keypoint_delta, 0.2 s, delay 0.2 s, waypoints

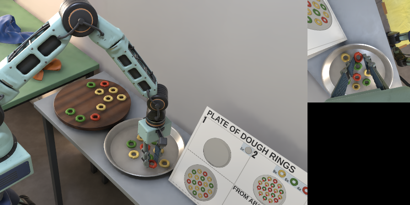R 61 1058 959, 0 100 0, -84 0 -54, 33. Base. Camera 1110, 4 64 77, 100 -6 0

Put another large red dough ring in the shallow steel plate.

R499508500498500498506500502 B500500500
